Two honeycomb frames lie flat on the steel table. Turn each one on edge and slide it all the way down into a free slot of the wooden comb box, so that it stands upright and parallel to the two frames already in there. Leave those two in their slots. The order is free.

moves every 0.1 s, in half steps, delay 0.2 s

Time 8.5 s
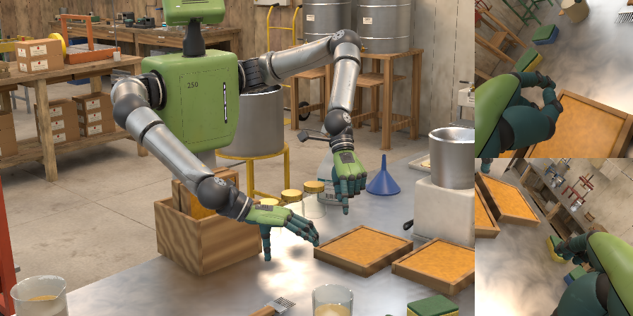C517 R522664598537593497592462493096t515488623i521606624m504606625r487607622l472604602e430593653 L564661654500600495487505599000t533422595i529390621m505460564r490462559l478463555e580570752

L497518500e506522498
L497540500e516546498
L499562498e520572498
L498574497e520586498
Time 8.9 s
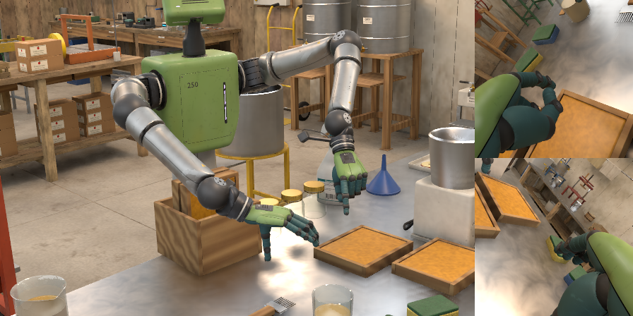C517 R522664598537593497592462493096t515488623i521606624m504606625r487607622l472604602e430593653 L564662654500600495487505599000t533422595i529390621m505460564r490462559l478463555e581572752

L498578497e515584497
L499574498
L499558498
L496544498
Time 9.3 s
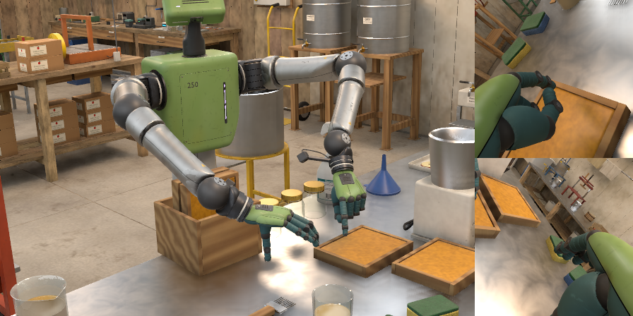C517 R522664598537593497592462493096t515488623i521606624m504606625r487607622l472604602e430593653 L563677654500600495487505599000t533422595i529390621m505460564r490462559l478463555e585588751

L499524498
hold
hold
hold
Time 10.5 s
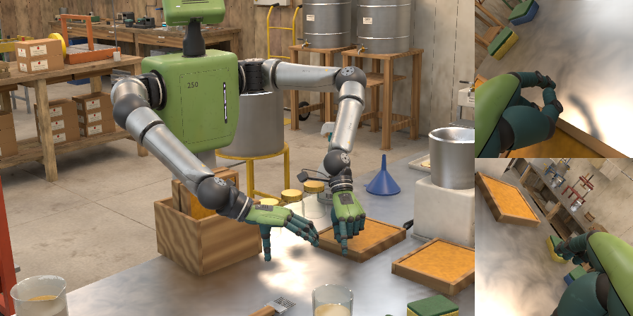C517 R522664598537593497592462493096t515488623i521606624m504606625r487607622l472604602e430593653 L563689654500600495487505599000t533422595i529390621m505460564r490462559l478463555e584598749

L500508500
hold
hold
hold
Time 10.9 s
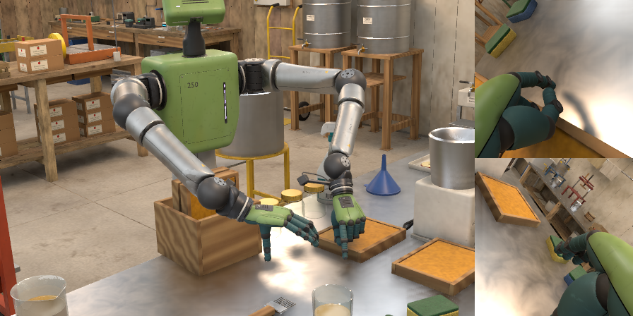C517 R522664598537593497592462493096t515488623i521606624m504606625r487607622l472604602e430593653 L563692654500600495487505599000t533422595i529390621m505460564r490462559l478463555e584600749

L500478500
L498458501500498500500
L498456504500488500500e505470507
L497468510500478500500
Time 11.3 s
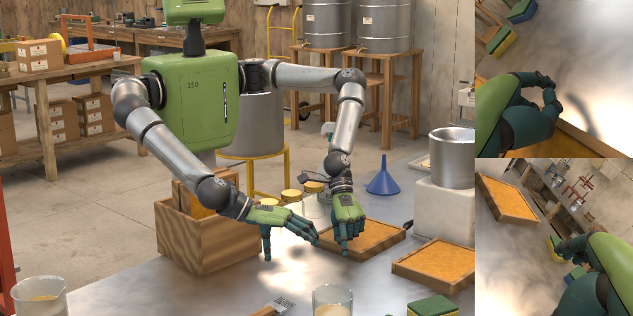C517 R523664598537593497592462493096t515488623i521606624m504606625r487607622l472604602e430593653 L563689654500600495487505599000t533422595i529390621m505460564r490462559l478463555e584599749

L497480510502470499500
L495492511502468499500
L493496510500468500500
L494496512500466500500
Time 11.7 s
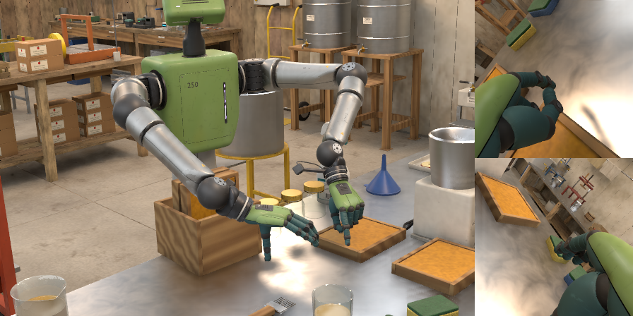C517 R523664598537593497592462493096t515488623i521606624m504606625r487607622l472604602e430593653 L563682656502600495470505595000t533422595i529390621m505460564r490462559l478463555e585595751

L495496511500466500500
L495498511500468500500e490500485
L495502511500468500500
L495504511502468499500
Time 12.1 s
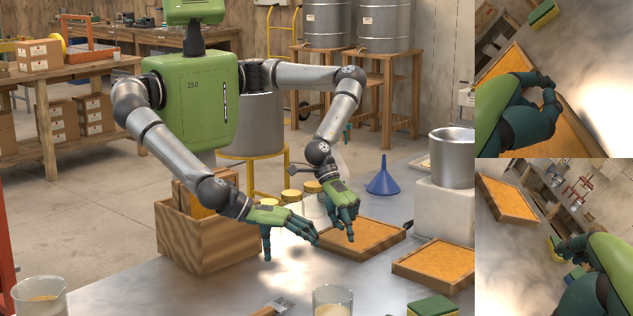C517 R522664598537593497592462493096t515488623i521606624m504606625r487607622l472604602e430593653 L561682658502600496447505585000t533422595i529390621m505460564r490462559l478463555e584597750

L495508511502468499500
L497512510500470500500
L495514511500472500500
L496512508502472499500e483508480
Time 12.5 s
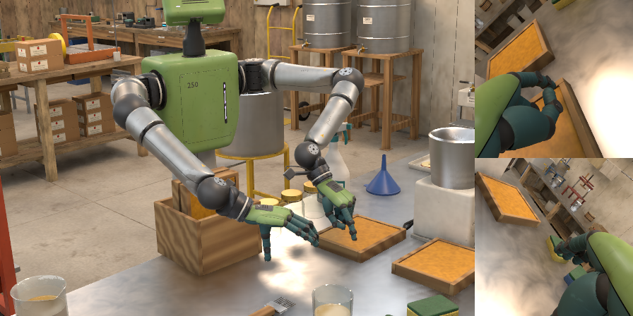C517 R522664598537593497592462493096t515488623i521606624m504606625r487607622l472604602e430593653 L561683660504600497428505570000t533422595i529390621m505460564r490462559l478463555e582598746

L497510507502478499500e484504482
L496506505500484500500
L498504504500490500500
hold
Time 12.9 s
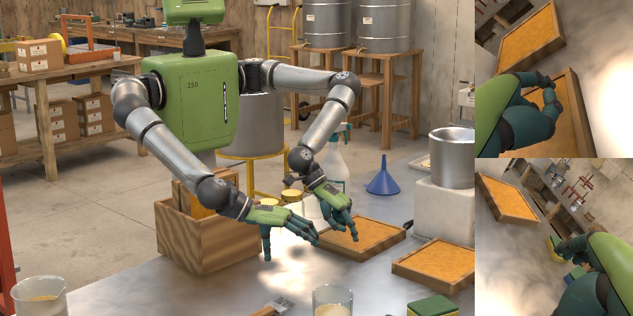C517 R522664598537593497592462493096t515488623i521606624m504606625r487607622l472604602e431593653 L560685662505600498417505555000t533422595i529390621m505460564r490462559l478463555e579600742

hold
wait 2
L500504497
L500508493
L498510494
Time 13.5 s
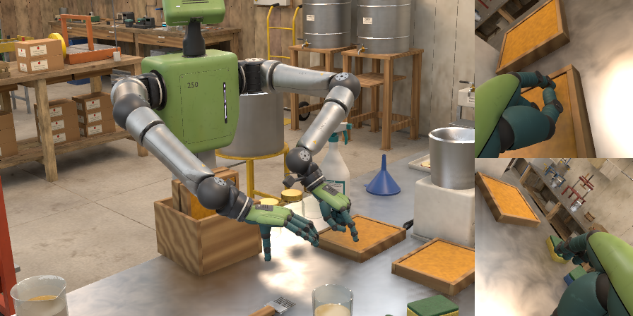C517 R522664598537593497592462493096t515488623i521606624m504606625r487607622l472604602e430593653 L560686662505600498415505553000t533422595i529390621m505460564r490462559l478463555e578601742

L498510494
L500510497
L499510498
L500512500
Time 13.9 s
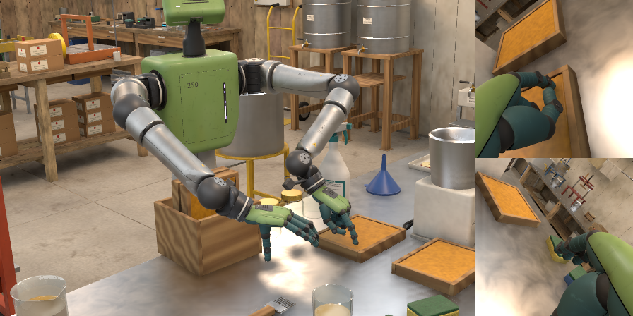C517 R522664598537593497592462493096t515488623i521606624m504606625r487607622l472604602e430593653 L559687661505600498415505553000t533422595i529390621m505460564r490462559l478463555e577602741

L500512500
L500500500
Li500501500
hold
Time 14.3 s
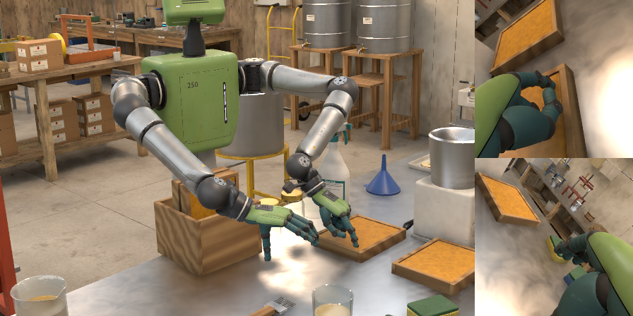C517 R522664598537593497592462493096t515488623i521606624m504606625r487607622l472604602e430593653 L559689661505600497415506553000t533422595i529389621m505460564r490462559l478463555e577604740

hold
Li500501501
hold
Rt500501500i500499500m500499500r500499500l500499500
Rt500506501i500494501m500493500r500493500l500495503 L501506502
Rt500511501i500489501m500488500r500488500l500492504 L501514502
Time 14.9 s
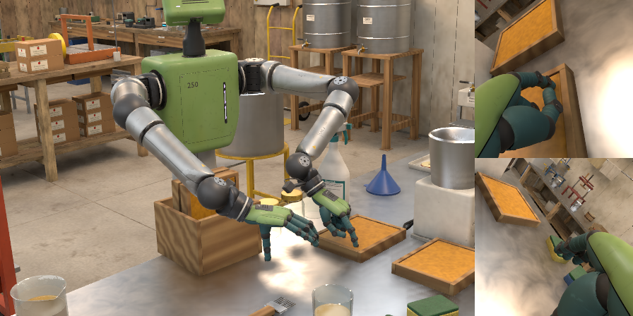C517 R522664598537593497592462493096t515488623i521606624m504606625r487607622l472604602e430593653 L559689661505600498415506553000t533422595i529390621m505460564r490462559l478463555e577603740

Rt500515501i500486501m500488500r500488500 L496518498500500503500
Rt500513500i500488500m500488500r500488500l501493503 L493518493
Rt500505500i500498500m500498500r500494500l500494502 L487518485i500503501
Rt500512500i500494500m500495500r500493500l500492503 L480516480505504504500i501504501
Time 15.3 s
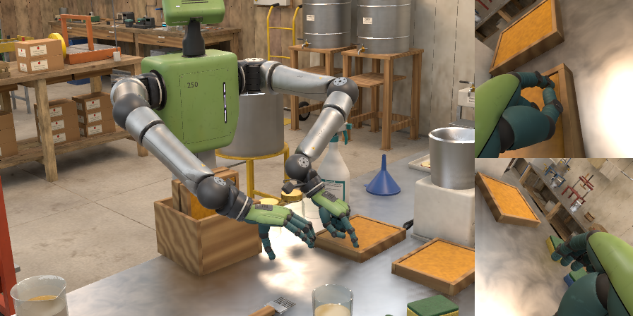C517 R522664598538593497592462493076t515502624i521592626m504594625r488594622l472596606e430593653 L559690660505600496415507553000t533422595i528388621m505460564r490462559l478463555e577604740

Rt500504500i500497500r500498500l500494502 L471514469505510504500i502506502
Ri500496500m500495500r500497500 L461512456505518504500i503508503e470506472
Rt500504500i500498500m500499500r500498500 L449512443503526505500i504508503e461506466
Rt501517499i500492500m500496500 L445512436503530505500i505508503e458510466
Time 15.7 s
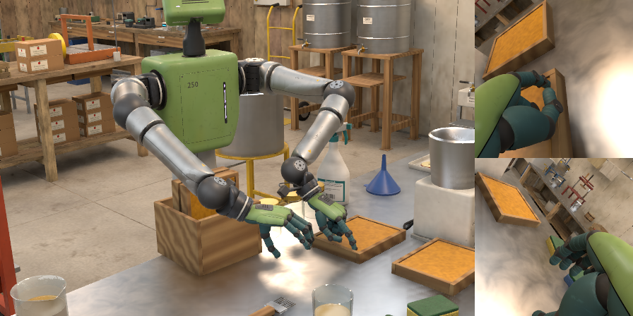C517 R523664598537593497592462493061t515511624i521586626m504588625r488587622l472588609e431593653 L555690655506600496417507555000t533422595i524384619m505460564r490462559l478463555e573606737

Rt500498500i500499500m500498500 L445512433505530504500i506509503e456514465
L444512432505530504500i506511504e451516466
Rt499490500 L444512432503530505500i507512505e448518466
L444512432503530505500i506513505e445520468
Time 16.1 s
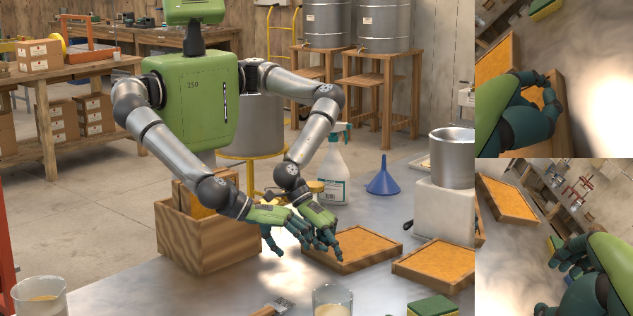C517 R522664598537593497592462493052t515516624i521582626m504585625r488585622l472587609e430593653 L545690641505600495429507570000t533422595i524385619m505460564r490462559l478463555e565607730

Rt500499500 L447512432505530504500i507511504
L446514435505530504500i507512504e441538476
L453514445505526504500i507511504e448548483
L463516462505520504500e456544490
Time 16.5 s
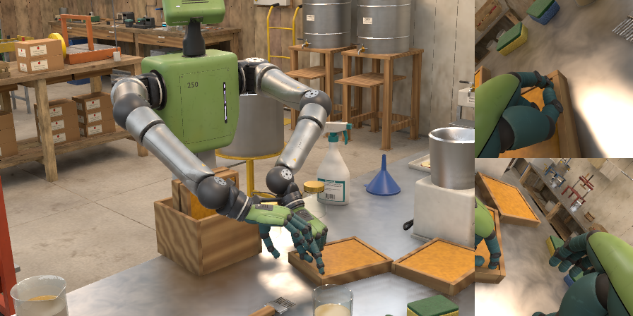C517 R522664598537593497592462493060t515510624i521584626m504585625r488585622l472587609e431593653 L536690626504600494443507582000t533422595i527389621m505460564r490462559l478463555e554610723

L476504480e478528496
L489486498507508503500i506508502e503512505
L504466512506504505500i505508502e530506515
L519448526505502507500i504503500e552498524
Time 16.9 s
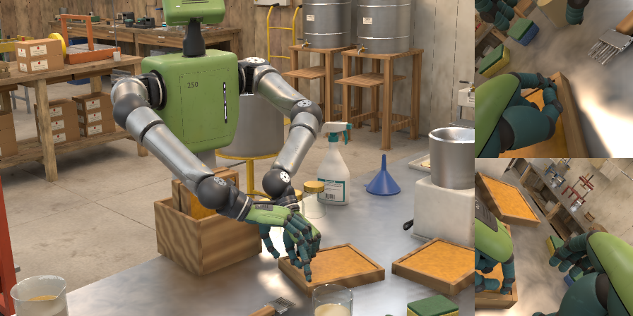C517 R523664598537593497592462493060t515509624i521584626m504585625r488585622l472587609e431593653 L531689620503600494451507587000t533422595i530394623m505460564r490462559l478463555e546616721

R503504505 L546458541505496511500i497494498e571492538
R508512511500498500500 L563478553507492520500i496492497e579494549
R509518516e497514500 L573492561507490524500i495492498e581500558
R509518516500496500500e496518498 L578498565509490526500e577502563
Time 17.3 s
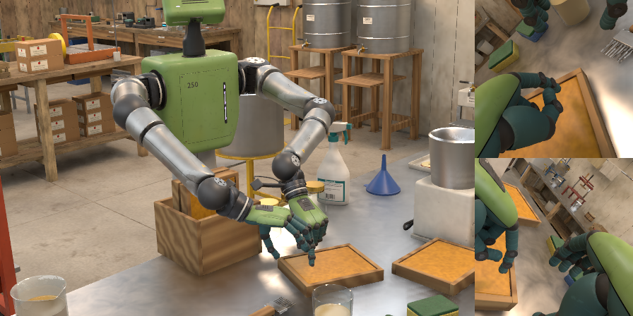C517 R523665598537593497592462493060t515509624i521584626m504585625r488585622l472587609e430593653 L537680626496600497450500587000t533422595i533396623m505460564r490462559l478463555e557616726

R508520519e496520498 L579500566509488526500e571504565
R511524522500496500500e497522500 L576500566509488526500e563504568
R513528525500496500500e500522500 L570502563509490523500e553506563
R516528523500496500500e503520500 L567510560509492523500e545508559
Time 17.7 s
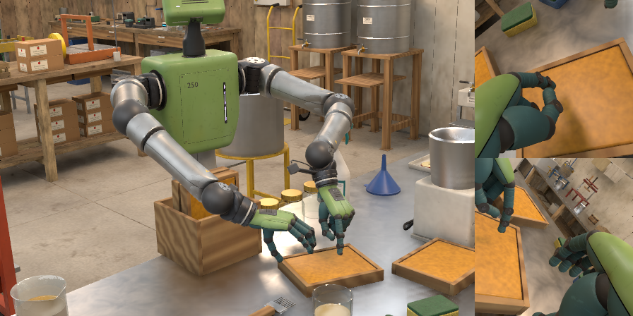C517 R525669602538593498593462495060t515509624i521584626m504585625r488585622l472587609e430596652 L553679640478598501444486582000t533422595i529390622m505460564r490462559l478463555e573616739

R515524521500496500500 L555514549507492520500
R512518516500496500500 L538512537506494515500
R508516511 L521512522
R510516510501498502500
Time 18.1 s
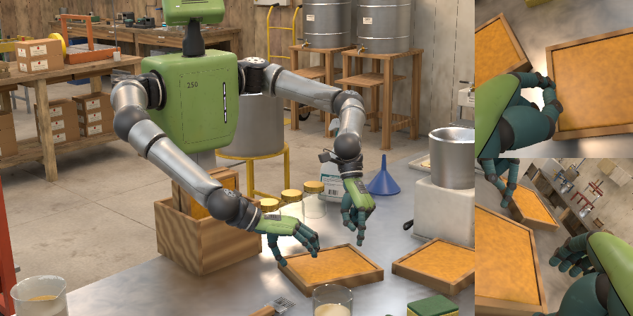C517 R528674607538593499593462498060t515509624i521584626m504585625r488585622l472587609e430600652 L565678652464593503441475577000t533422595i529390622m505460564r490462559l478463555e583617752

R507512507
R504506502
hold
hold
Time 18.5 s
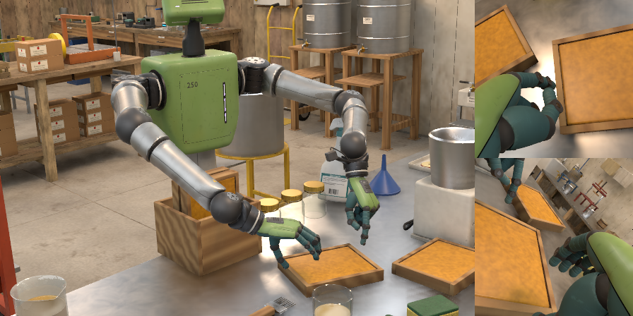C517 R529677609537593500593463499060t515509624i521584626m504585625r488585622l472587609e431602653 L567679654462593504441473576000t533422595i529390622m505460564r490462559l478463555e585617755

hold
hold
hold
R503502498
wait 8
L470508479500504493500
L448508461498506487500
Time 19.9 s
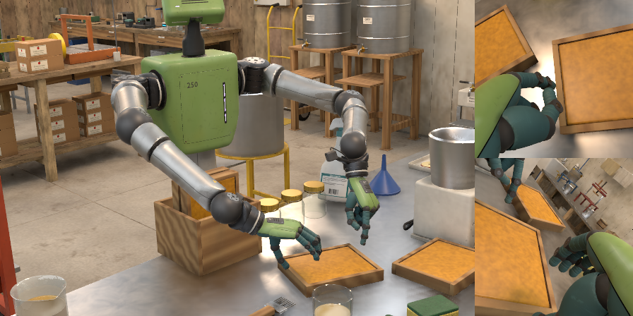C517 R529677609537593500593463499060t515509624i521584626m504585625r488585622l472587609e432602653 L567679654462593504441473576000t533422595i529390622m505460564r490462559l478463555e585617755

L454512469499506491500
L524506513501498504500
L518504512501498504500
hold
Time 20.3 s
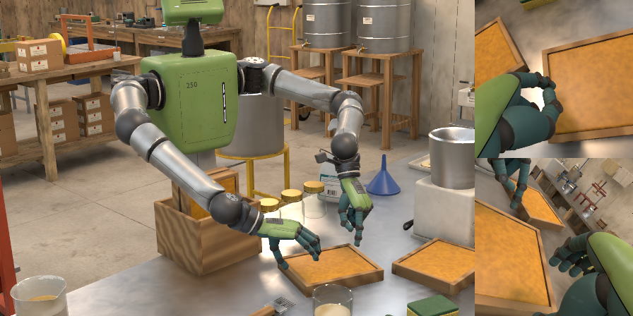C517 R528677609537593500593463499060t515509624i521584626m504585625r488585622l472587609e432602653 L563678650467594504442476578000t533422595i529390622m505460564r490462559l478463555e583617751

hold
hold
L502502499500500500500
Le502488499
